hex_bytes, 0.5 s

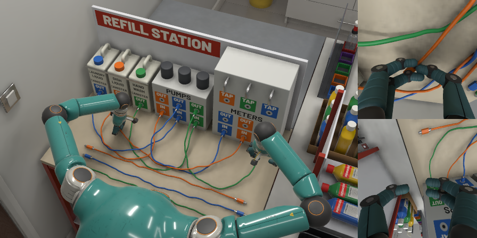R 275 1390 947, 14 97 20, -82 0 57, 30, tips 0 -24 129, 12 23 131, -12 23 130. L -336 1599 1274, -21 97 12, -31 5 -95, 0, tips 0 6 132, 12 -8 134, -12 6 123. Base. Camera 1623, -3 77 64, 100 3 0

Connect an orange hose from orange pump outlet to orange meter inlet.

8207757B27F77E682FC3E80080080080080080080080080082481287F800800800FFF8008448518007C18438007BE820800800800
